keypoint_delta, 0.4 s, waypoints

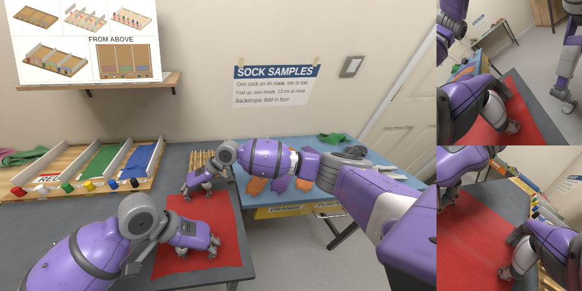R -76 480 333, -3 100 0, -99 -3 -10, 55, tips 15 12 124, 24 82 125, 6 82 125, -10 40 66. L -57 480 151, -1 100 -1, -99 -1 -10, 54, tips 15 -12 125, 24 -81 125, 6 -81 126, -10 -40 66. Base. Head -28 36. Camera 497, 0 59 81, 100 0 0

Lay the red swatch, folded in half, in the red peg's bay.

R500502500496500500505501501t500500500i500500501m500500500r500500499 L500502500505501501496501500t500500500i500500500m500500500r500500500
